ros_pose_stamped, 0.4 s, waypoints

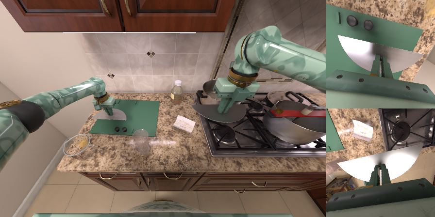R 402 -225 303, 0 0 -100, 1 -100 0, 7. L 580 337 84, 1 0 -100, 6 100 0, 7. Base. Head 0 45. Camera 112 0 596, 71 0 -71, 0 -100 0
right_pose: {position: {x: 0.4017, y: -0.2250, z: 0.3034}, orientation: {x: -1.000, y: -0.005, z: -0.002, w: 0.002}}
right_gripper: {position: 0.0067}
left_pose: {position: {x: 0.5799, y: 0.3374, z: 0.0841}, orientation: {x: 0.031, y: 0.999, z: -0.002, w: 0.004}}
left_gripper: {position: 0.0067}
base: {forward: 0.0000, left: 0.0000, turn_left: 0.000}
head: {pan: 0.001, tilt: 0.784}

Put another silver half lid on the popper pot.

right_pose: {position: {x: 0.4015, y: -0.2252, z: 0.3039}, orientation: {x: -1.000, y: -0.005, z: -0.002, w: 0.002}}
right_gripper: {position: 0.0000}
left_pose: {position: {x: 0.5700, y: 0.3311, z: 0.1971}, orientation: {x: 0.031, y: 1.000, z: -0.003, w: 0.002}}
left_gripper: {position: 0.0000}
base: {forward: 0.0000, left: -0.0002, turn_left: 0.000}
